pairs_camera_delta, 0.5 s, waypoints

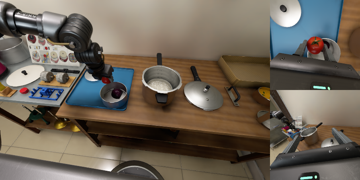R 435 -3 323, -61 -56 57, 80 -41 45, 110. L -154 -59 591, 7 36 93, 96 23 -16, 53. Base. Head 8 49. Camera 520, 0 -65 -76

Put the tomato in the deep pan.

R: position x=+0 y=+0 z=+0 | L: position x=+27 y=+88 z=-18 rotation rx=-9.4 ry=+1.3 rz=+4.2 grip=-2 | base forward=+0 left=+0 turn_left=+0.0
